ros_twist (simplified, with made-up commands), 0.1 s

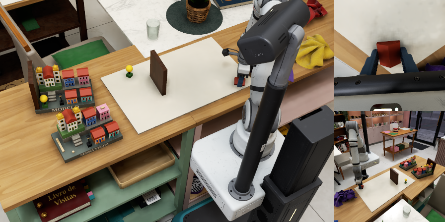R 410 -222 22, 0 0 -100, 78 -63 0, 42. Base. Camera -591 812 1437, 54 -36 -76, -50 -86 5

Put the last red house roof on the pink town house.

twist: {linear: {x: 0.009, y: 0.048, z: 0.119}, angular: {x: 0.00, y: 0.00, z: 0.00}}
gripper: {position: 0.032}
cmd_vel: {linear: {x: 0.000, y: 0.000}, angular: {z: 0.00}}
